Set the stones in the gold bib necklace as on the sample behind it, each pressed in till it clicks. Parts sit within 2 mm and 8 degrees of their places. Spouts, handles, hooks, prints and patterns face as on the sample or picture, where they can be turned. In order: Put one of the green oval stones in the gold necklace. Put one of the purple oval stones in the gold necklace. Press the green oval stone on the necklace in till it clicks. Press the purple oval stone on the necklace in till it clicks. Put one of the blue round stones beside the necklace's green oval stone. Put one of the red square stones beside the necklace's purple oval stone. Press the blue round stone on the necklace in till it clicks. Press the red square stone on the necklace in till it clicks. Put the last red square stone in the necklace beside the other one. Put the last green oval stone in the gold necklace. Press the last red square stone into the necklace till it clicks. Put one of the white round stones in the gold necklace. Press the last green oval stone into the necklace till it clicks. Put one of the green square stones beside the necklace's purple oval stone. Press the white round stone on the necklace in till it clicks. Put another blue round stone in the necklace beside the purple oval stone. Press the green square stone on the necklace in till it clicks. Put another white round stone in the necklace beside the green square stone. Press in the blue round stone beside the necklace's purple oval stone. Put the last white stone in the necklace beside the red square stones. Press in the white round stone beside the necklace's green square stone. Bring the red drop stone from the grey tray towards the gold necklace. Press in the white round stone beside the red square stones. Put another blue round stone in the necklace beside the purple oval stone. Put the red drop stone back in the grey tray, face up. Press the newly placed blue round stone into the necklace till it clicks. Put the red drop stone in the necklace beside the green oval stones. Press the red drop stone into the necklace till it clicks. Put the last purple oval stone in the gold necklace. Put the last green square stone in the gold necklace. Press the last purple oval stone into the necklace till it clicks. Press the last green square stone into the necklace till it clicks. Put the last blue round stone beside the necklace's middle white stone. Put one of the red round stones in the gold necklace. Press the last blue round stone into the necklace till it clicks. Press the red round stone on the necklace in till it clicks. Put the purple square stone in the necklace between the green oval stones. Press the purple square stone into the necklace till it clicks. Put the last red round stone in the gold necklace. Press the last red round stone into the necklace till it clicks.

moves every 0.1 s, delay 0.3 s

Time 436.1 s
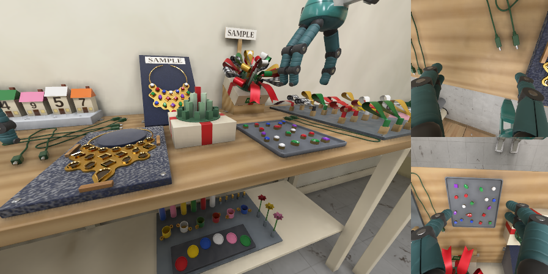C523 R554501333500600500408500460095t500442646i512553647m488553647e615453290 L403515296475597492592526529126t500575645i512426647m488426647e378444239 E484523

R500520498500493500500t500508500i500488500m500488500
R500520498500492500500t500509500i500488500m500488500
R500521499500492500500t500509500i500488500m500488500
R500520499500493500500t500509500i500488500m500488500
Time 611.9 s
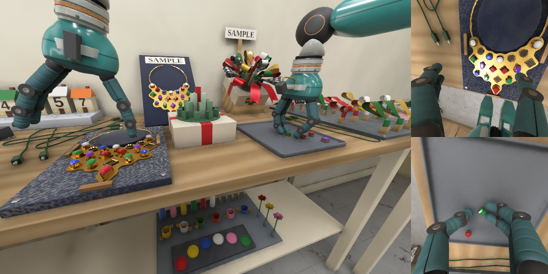C523 R557535344500600500453500588022t500480645i512519646m488518646e612467294 L445518309475597493592526529126t500575646i512426647m488426647e405446267 E484523

L500506502
Rm500496500 L500508502
Rt500504500i500495500m500495500 L501509501
Ri500495500 L501509500
Rt500504500m500496500 L500508500
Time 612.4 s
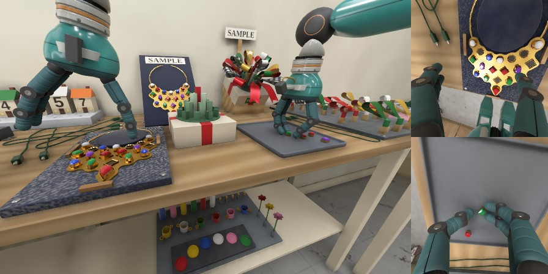C523 R557535344500600500453500588017t500482645i512516646m488516646e612467294 L445519309475597493592526529126t500575646i512426647m488426647e405446267 E484523

Rt500504500i500495500m500495500 L500506500
Rt500499500i500495500 L500504500
Rt500501500i500499500m500499500
Rt500502499i500499499m500499499 L499503500
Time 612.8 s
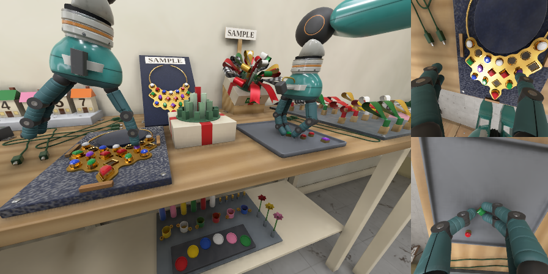C523 R557535344500600500453500588009t500486645i512511646m488512646e612467294 L446523310475597493592526529126t500575646i512426647m488426647e405449268 E484523

Rt500504499i500499499m500499499
hold
R500500500 L500504499
R499492500 L498514499
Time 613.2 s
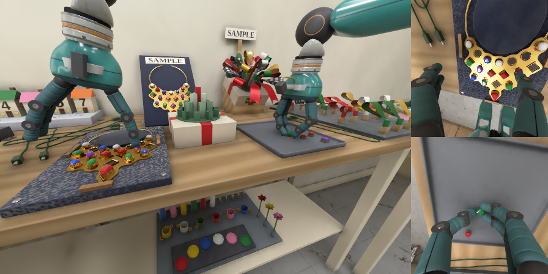C523 R557535344500600500453500588007t500486646i512509647m488510647e612467294 L446523310476597493592525529126t500575646i512426647m488426647e405449268 E484523

R496484499 L497523498
R483478495 L496523498
R468478490 L496520498
R457482488500501500500e483496514 L498511499
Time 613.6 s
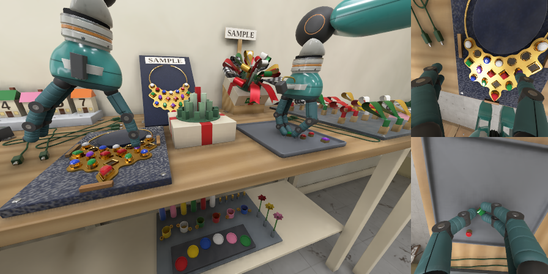C523 R557534343500600500453500588007t500487645i512510647m488511647e612466294 L446524310477597494593524529126t500575645i512426647m488426647e404449267 E484523

R453485486 L500500499
R451486484 L499487498t500499501
R451487483 L495475497
R451489483500501500500 L487473496
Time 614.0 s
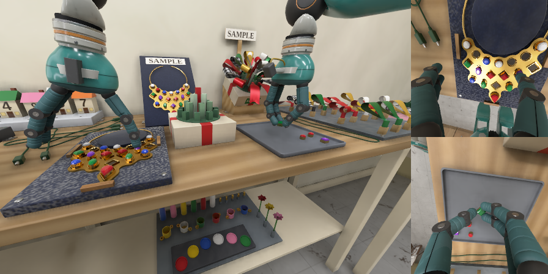C523 R545525339500600500453500588007t500487645i512510647m488511647e608464298 L445525310482598496594519530126t500576645i512426647m488426647e401450266 E484523

R450492484 L477480494
R449495486 L465490492
R448496487499501501500e457500515 L457496491
R449496487e455498512 L456499490e474496475
